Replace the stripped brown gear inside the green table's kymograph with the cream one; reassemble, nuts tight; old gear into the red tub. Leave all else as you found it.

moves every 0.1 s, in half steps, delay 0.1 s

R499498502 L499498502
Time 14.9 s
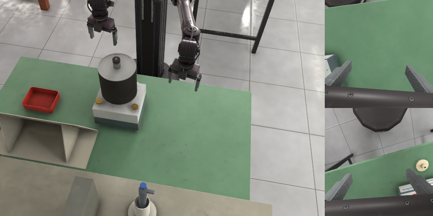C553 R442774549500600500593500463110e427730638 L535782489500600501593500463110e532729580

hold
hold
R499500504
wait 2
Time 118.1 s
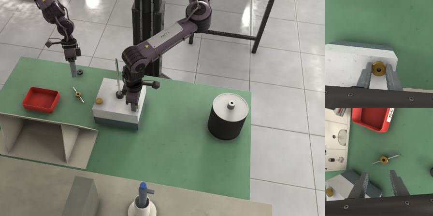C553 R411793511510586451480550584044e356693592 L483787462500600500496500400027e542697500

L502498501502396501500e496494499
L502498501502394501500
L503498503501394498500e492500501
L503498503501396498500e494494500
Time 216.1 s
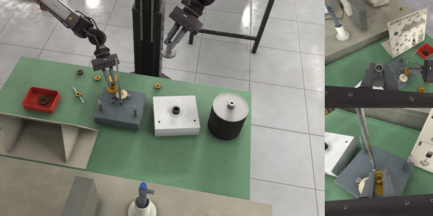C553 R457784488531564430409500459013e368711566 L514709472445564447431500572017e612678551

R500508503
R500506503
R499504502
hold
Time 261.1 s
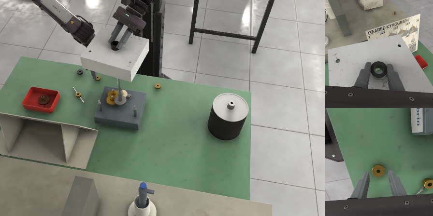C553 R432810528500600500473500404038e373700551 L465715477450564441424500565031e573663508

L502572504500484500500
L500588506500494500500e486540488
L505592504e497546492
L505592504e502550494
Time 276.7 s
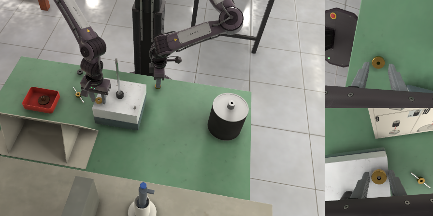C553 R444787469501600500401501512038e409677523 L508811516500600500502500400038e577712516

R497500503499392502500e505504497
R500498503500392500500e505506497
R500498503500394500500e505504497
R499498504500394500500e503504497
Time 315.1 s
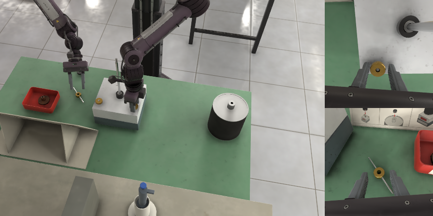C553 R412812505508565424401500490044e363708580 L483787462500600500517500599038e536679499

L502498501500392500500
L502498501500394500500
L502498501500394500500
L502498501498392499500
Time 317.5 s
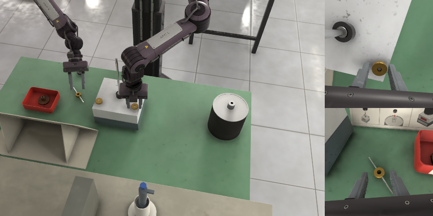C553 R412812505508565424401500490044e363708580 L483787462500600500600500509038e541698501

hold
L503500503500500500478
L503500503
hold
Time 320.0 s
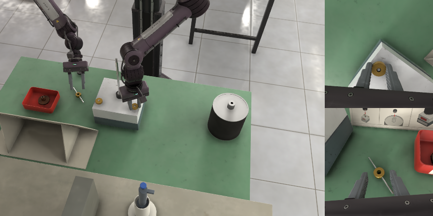C553 R412812505508565424401500490044e363708580 L483787461500600500403500474027e535677499

L502500507502608501500e496508499
L502500507502608501500e494508500
L502500507500606503500e498502499
L503500508500606503500e500502500
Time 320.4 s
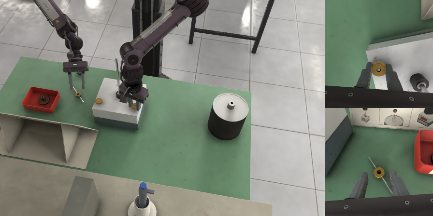C553 R412812505508565424401500490044e363708580 L483787461501600500416501554027e534677499

L503500508502608501500e498508499
L505500507502608501500e498508499
L505500507502608501500e496504499
L505500507502608501500e494504500
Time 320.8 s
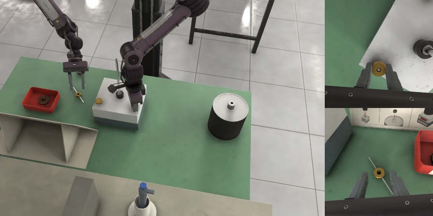C553 R412811505508565424401500490044e363708580 L483787461500600499483501599027e535677499

L503500505502598501511e494506500
L503500505502560501500
L503500505502520501500
hold
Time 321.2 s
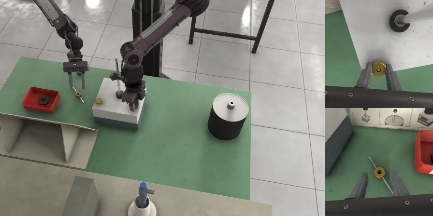C553 R412812505508565424401500489044e363708580 L483787462500600500549500587027e535677499

hold
hold
L503498500500500500500
hold
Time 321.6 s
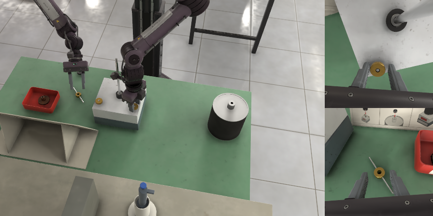C553 R412812505508565424401500490044e363708580 L483788462500600500550500587038e535677499

L503498503
hold
hold
L502498501500454500500
L502498501500408500500
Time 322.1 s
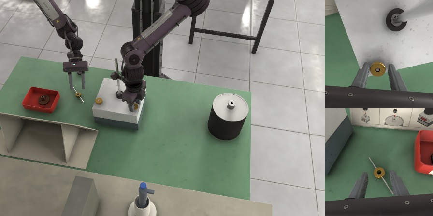C553 R412812505508565424401500490044e363708580 L483787462500600500550500587038e535677499

L503500503501394498500
L502500501501392498500
L502500501498392499500
L504498501498392499500
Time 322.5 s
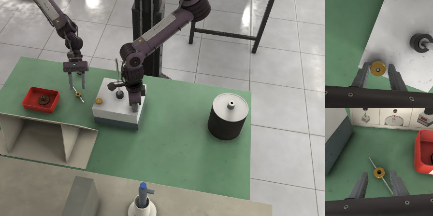C553 R412812505508565424401500490044e363708580 L483788462500600501476499597038e537683499

L504498501500392500500
L502498501500394500500
L502498501500394500500
L502498501500392500500
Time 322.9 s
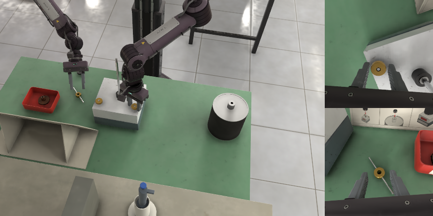C553 R412812505508565424401500490044e363708580 L483787462500600500412500547038e540689499

L503500503501392498500
L502500504501394498500
L500498503500394500500
L502498501500392500500e497514503
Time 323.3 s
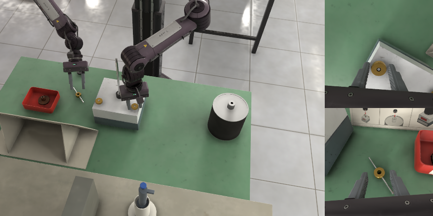C553 R412812505508565424401500490044e363708580 L483788462500600500406500467038e541695500

L503498503500392500500e491502498
L503498503500394500500
L502498501500394500500e490504499
L503500503501392498500e489494498
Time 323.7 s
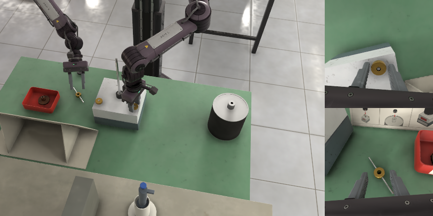C553 R412811505508565424401500490044e363708580 L483787462500600500461500408038e542697501

L502498501500392500500e491496498
L503498503500392500500e493502499
L503498503500392500500e494504500
L503500503500394500500e493500499
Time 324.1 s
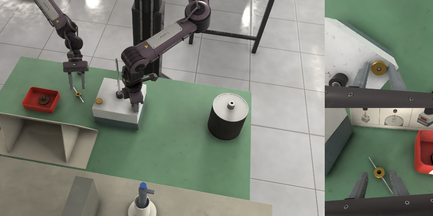C553 R412812505508565424401500490044e363708580 L483787462500600500542500409038e541697501

L503500503502394501500
L502498501500392500500e494498500
L503498503501392498500
L500496500500400500500
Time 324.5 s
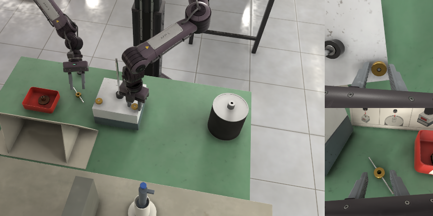C553 R412811505508565424401500490044e363708580 L483788462500600500598499480038e541697501

L502500504500440500500
L503498503500480500500
hold
L502498501499500502478
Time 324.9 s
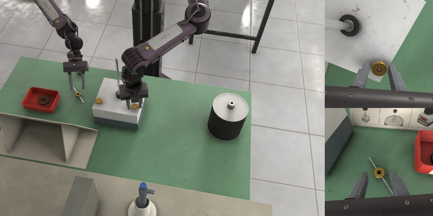C553 R412812505508565424401500490044e363708580 L483788462501600500598499518038e541699501

hold
hold
hold
hold
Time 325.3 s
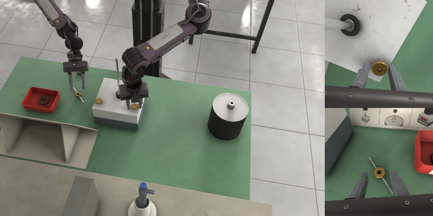C553 R412812505508565424401500490044e363708580 L483787462500600500598500518038e542699501

hold
hold
hold
L500498503500508500500
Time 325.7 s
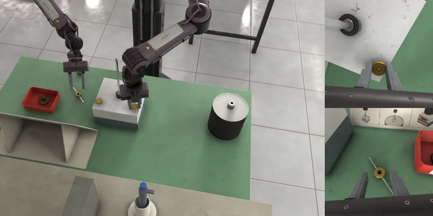C553 R412812505508565424401500489044e363708580 L483787462500600500598500518027e542699501

L500500503500546500500
L500500503502588501500e491478495
L500500503500606500500
L500500503499608502500
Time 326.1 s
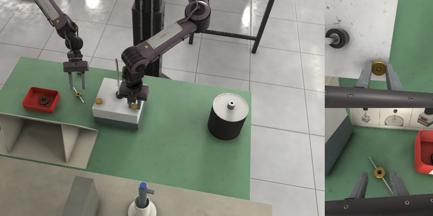C553 R412811505508565424401500490044e363708580 L483787462500600500596500473027e541697501

L500500503499608502500
L500500503500608500500
L502500504502606501500e485474495
L502500504500606503500
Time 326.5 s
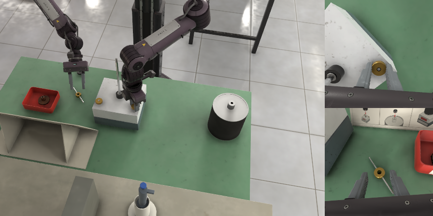C553 R412811505508565424401500490044e363708580 L483787462501600500545500410027e540692500

L503500503499608502500
L503500503500608500500
L503500503502608501500
L503500503500606503500e485474495
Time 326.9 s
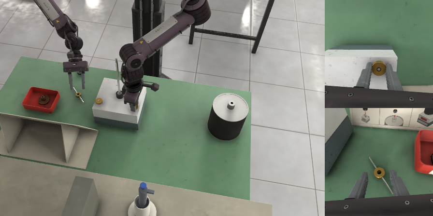C553 R412812505508565424401500490044e363708580 L483787462501600500464500407027e538687499

L503500503499606502500
L503500503500608500500
L503502503500608500500
L503502503499606502500
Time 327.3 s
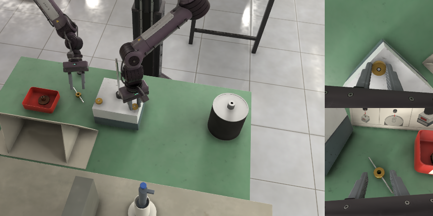C553 R412812505508565424401500490044e363708580 L483787462500600500407500464027e536680499

L503502503500606503500e493494499
L503502503500608503500e497504500
Re501502498 L503502503499608502500e497506500
L502502501500608503500e497508500
